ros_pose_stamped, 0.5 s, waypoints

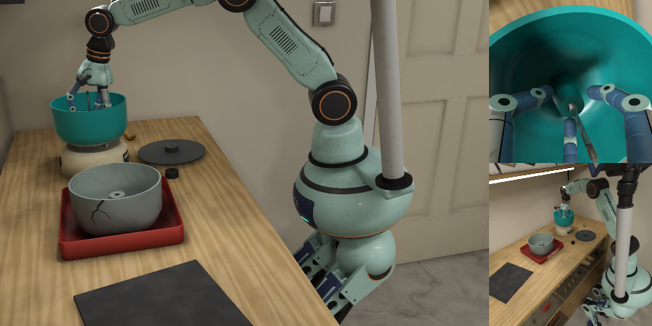R 587 -182 162, 23 -8 -97, 56 -80 19, 51, tips 0 -33 147, 29 16 146, -29 16 146. Base. Camera 568 1246 585, -26 -89 -38, -96 28 0
pose: {position: {x: 0.5868, y: -0.1821, z: 0.1621}, orientation: {x: 0.944, y: 0.306, z: 0.097, w: 0.072}}
gripper: {position: 0.0506}
thumb: {thumb_x: 0.0000, thumb_y: -0.0334, thumb_z: 0.1466}
index: {index_x: 0.0288, index_y: 0.0165, index_z: 0.1461}
middle: {middle_x: -0.0289, middle_y: 0.0165, middle_z: 0.1463}
base: {forward: 0.0000, left: 0.0000, turn_left: 0.000}

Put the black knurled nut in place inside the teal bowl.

pose: {position: {x: 0.5844, y: -0.1830, z: 0.2356}, orientation: {x: 0.944, y: 0.308, z: 0.095, w: 0.070}}
gripper: {position: 0.0480}
thumb: {thumb_x: 0.0000, thumb_y: -0.0308, thumb_z: 0.1461}
index: {index_x: 0.0265, index_y: 0.0155, index_z: 0.1456}
middle: {middle_x: -0.0260, middle_y: 0.0147, middle_z: 0.1458}
base: {forward: -0.0002, left: 0.0000, turn_left: 0.000}
